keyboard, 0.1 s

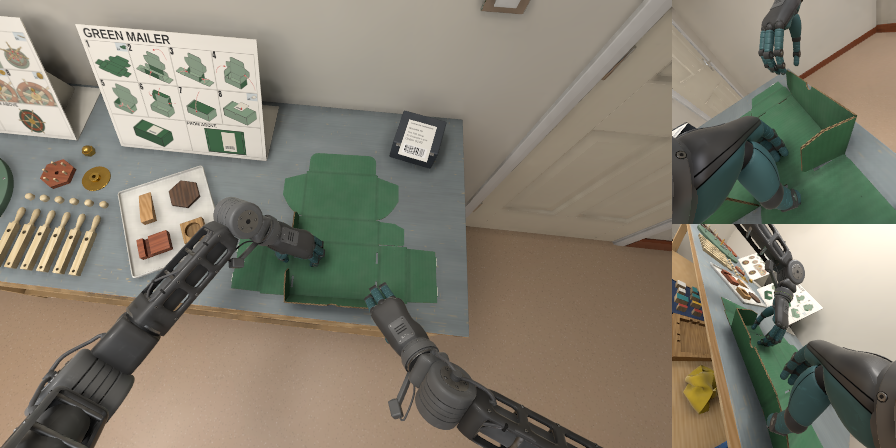R 98 719 80, 1 94 34, -55 -27 79, 52, tips 15 14 124, 21 80 125, 4 80 126, -13 81 121. L -90 780 209, -2 100 -5, -100 -2 7, 50, tips 15 -13 125, 21 -79 126, 4 -78 124, -12 -81 122. Base. Head 0 69. Camera 1618, 0 93 36, 100 0 0

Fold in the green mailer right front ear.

R> d1 f13 w4 L> z6 middle 0 -1 0
